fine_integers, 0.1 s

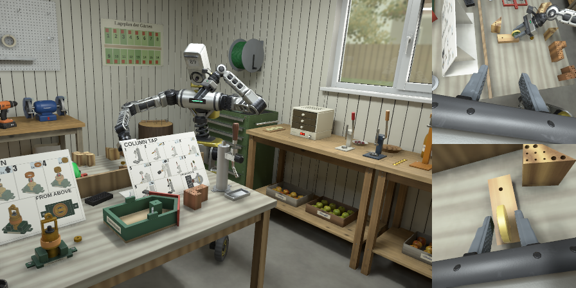R 559 -207 65, 33 59 -74, 87 -49 0, 35. L 369 106 426, 45 -50 -74, -74 -67 0, 52. Base. Camera 2127 807 672, -92 -30 -26, -32 94 4
55867,-20694,6490,-22702,-13362,-8731,3523,36904,10614,42569,24583,-10895,9394,5175,0,0,0

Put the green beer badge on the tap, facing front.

55903,-20764,6494,-22710,-13356,-8731,17,36888,10635,42540,24584,-10893,9392,5175,-24,0,4
